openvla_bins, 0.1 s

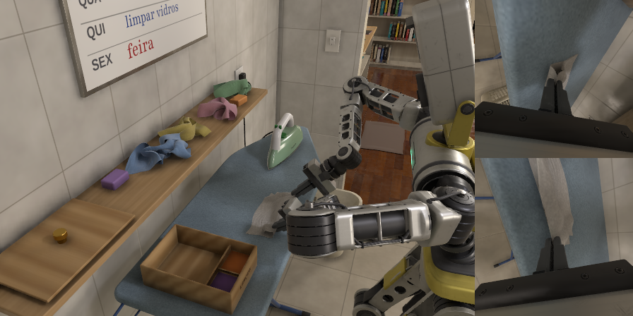R 192 117 1282, -72 57 38, -65 -75 -12, 2. L 118 200 1138, -54 35 77, -65 -75 -12, 2. Base. Camera 1653, -2 -87 -50

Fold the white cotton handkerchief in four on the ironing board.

128 128 128 129 128 128 13 128 128 128 128 128 128 0 128 128 128
